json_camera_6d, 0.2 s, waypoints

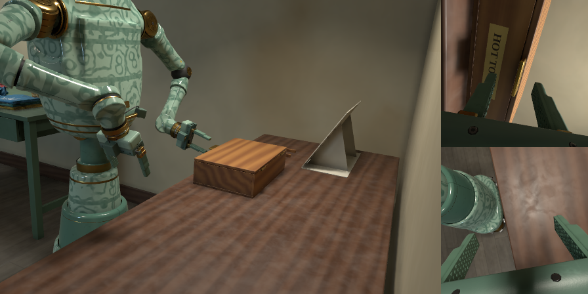R -250 55 1048, 12 76 64, 89 20 -41, 101. L -60 -10 1532, 85 42 -32, 29 -88 -37, 48. Base. Camera 516, 7 -96 -28
{"right": {"position": [-0.250, 0.055, 1.048], "rotation": [0.442, -0.614, 0.654, 0.889, 0.205, -0.409], "gripper": 0.101}, "left": {"position": [-0.060, -0.010, 1.532], "rotation": [0.440, -0.221, 0.870, 0.294, -0.880, -0.372], "gripper": 0.048}, "base": [0.000, 0.000, 0.000]}

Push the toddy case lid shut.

{"right": {"position": [-0.250, 0.055, 1.048], "rotation": [0.442, -0.614, 0.654, 0.889, 0.205, -0.409], "gripper": 0.101}, "left": {"position": [-0.073, -0.023, 1.539], "rotation": [0.440, -0.221, 0.870, 0.366, -0.841, -0.398], "gripper": 0.062}, "base": [0.000, 0.000, 0.000]}
